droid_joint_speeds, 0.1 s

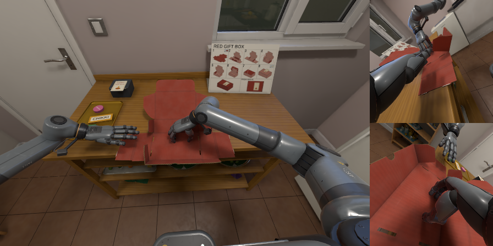R joints 43 43 -50 106 76 -62 -26, 520 -19 869, 0 0 -100, 13 99 0, 54, tips 17 13 123, 27 83 124, 6 84 124, -16 85 121. L joints 20 74 -40 85 -43 60 83, 500 270 881, 8 -28 -96, -17 94 -29, 28, tips 58 -104 74, 33 -143 96, 6 -153 101, -22 -144 97. Torso joints 651. Base. Head -4 47. Camera 125 -5 1406, 68 -5 -73, -7 -100 0

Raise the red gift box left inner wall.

[0.00, 0.00, 0.00, 0.00, 0.00, 0.00, 0.00, 0.40, 0.000, 0.000, 0.000, 0.000, 0.000, 0.000, 0.000, 0.000, 0.000, 0.000, 0.000, 0.000, -1.02, 0.06, 0.57, 0.45, 0.60, -0.42, -0.52, 0.71, 0.000, 0.000, 0.000, 0.000, 0.000, 0.000, 0.000, 0.000, 0.000, 0.000, 0.000, 0.000, 0.001, 0.000, 0.000, 0.00, 0.00, 0.00]
